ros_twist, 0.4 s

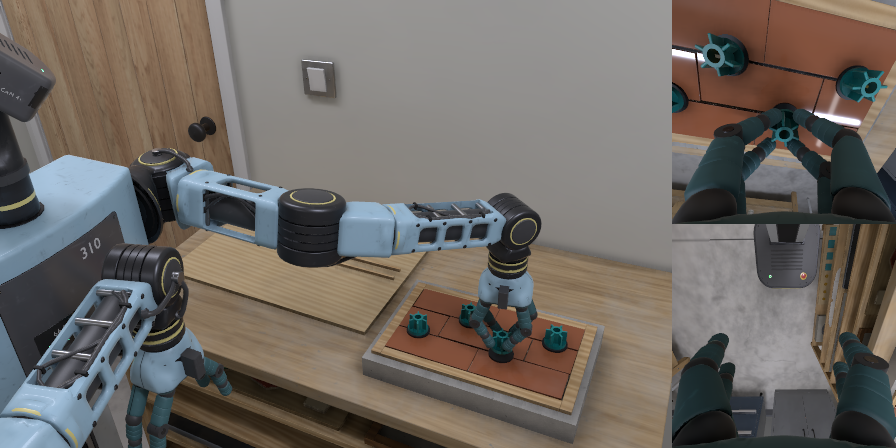R 284 -21 211, 0 0 -100, 0 100 0, 112, tips 19 -66 131, 19 66 131, -19 66 131, -19 -66 131. L 571 423 95, 0 0 -100, 98 17 0, 11, tips 19 17 131, 19 -10 131, -19 -17 131, -19 11 132. Base. Camera 770 -417 832, -44 73 -52, 88 47 -7

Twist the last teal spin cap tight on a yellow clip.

right_twist: {linear: {x: 0.000, y: 0.000, z: 0.000}, angular: {x: 0.00, y: 0.00, z: 0.00}}
right_gripper: {position: 0.112}
right_thumb: {thumb_x: 0.000, thumb_y: 0.000, thumb_z: 0.000}
right_index: {index_x: 0.000, index_y: 0.000, index_z: 0.000}
right_middle: {middle_x: 0.000, middle_y: 0.000, middle_z: 0.000}
right_ring: {ring_x: 0.000, ring_y: 0.000, ring_z: 0.000}
left_twist: {linear: {x: 0.000, y: 0.001, z: -0.002}, angular: {x: 0.01, y: 0.00, z: -1.05}}
left_gripper: {position: 0.000}
left_thumb: {thumb_x: 0.000, thumb_y: -0.027, thumb_z: -0.010}
left_index: {index_x: 0.000, index_y: 0.030, index_z: -0.019}
left_middle: {middle_x: 0.000, middle_y: 0.045, middle_z: -0.017}
left_ring: {ring_x: 0.000, ring_y: -0.036, ring_z: -0.019}
cmd_vel: {linear: {x: 0.000, y: 0.000}, angular: {z: 0.000}}
